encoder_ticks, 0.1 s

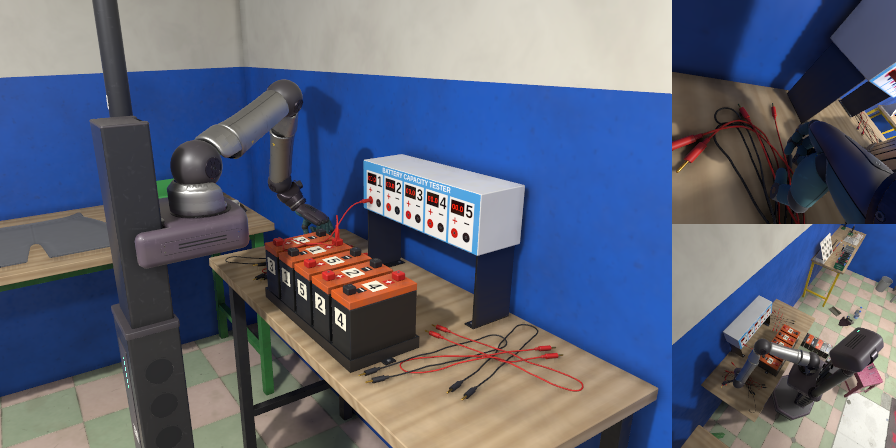R joints -25 70 26 83 98 -63 -36, 523 265 880, 3 -1 -100, 69 -72 3, 12, tips 18 28 106, 18 66 108, 7 44 74, -10 41 66, -21 39 59. Torso joints 827. Base. Camera -305 -1214 1502, 49 81 -32, 85 -52 -2
1767,2842,2347,2997,3163,1331,1638,12,18,28,106,18,66,108,7,44,74,-10,41,66,-21,39,59,827,0,0,2048

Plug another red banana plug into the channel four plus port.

1784,2907,2358,2812,3239,1275,1592,12,18,28,106,18,66,108,7,43,74,-10,41,67,-21,39,59,827,0,0,2048
